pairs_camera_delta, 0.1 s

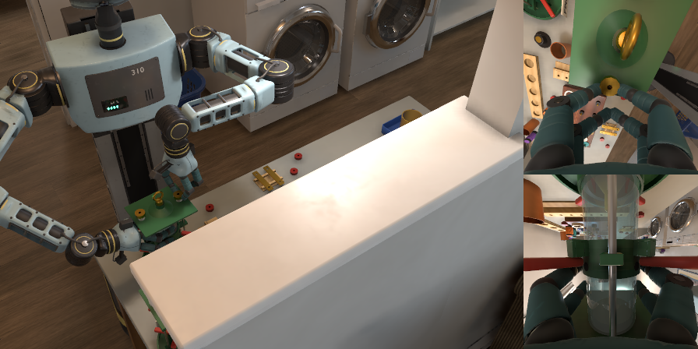R -259 134 1544, 79 -21 57, -57 -58 58, 67, tips 18 -41 131, 19 43 131, -19 39 131, -19 -37 131. L -200 36 1520, 2 70 71, -77 -44 46, 16, tips 19 14 129, 19 -18 130, -19 -4 126, -19 5 126. Base. Camera 1343, -2 -70 -71

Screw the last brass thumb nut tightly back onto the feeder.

R: position x=+1 y=-1 z=+1 rotation rx=+0.1 ry=+0.1 rz=-0.5 grip=-15 thumb thumb_x=-1 thumb_y=+32 thumb_z=-6 index index_x=+6 index_y=-50 index_z=-17 middle middle_x=+6 middle_y=-47 middle_z=-18 ring ring_x=+6 ring_y=+45 ring_z=-17 | L: position x=-2 y=+0 z=-1 rotation rx=+0.0 ry=+0.2 rz=+0.5 grip=-14 thumb thumb_x=+0 thumb_y=-29 thumb_z=-17 index index_x=+0 index_y=+46 index_z=-36 middle middle_x=+0 middle_y=+31 middle_z=-26 ring ring_x=+0 ring_y=-31 ring_z=-27 | base forward=+0 left=+0 turn_left=+0.0
